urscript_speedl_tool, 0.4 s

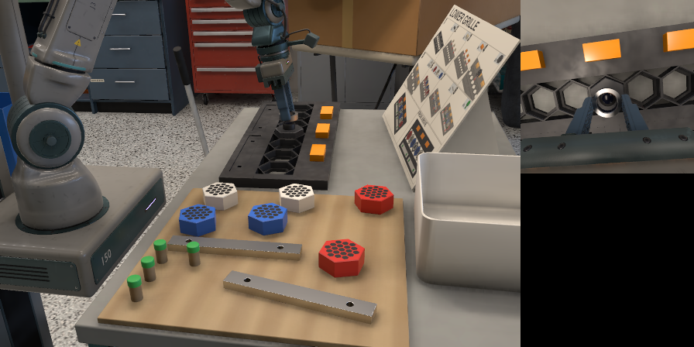R 42 375 1174, 18 98 -4, -22 0 -98, 40. Camera 1276, -2 41 91, 100 5 0

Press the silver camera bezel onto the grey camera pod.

speedl(in_tool([-0.009, 0.002, 0.038, 0.02, 0.04, 0.00]), a=5)
rq_move(185)
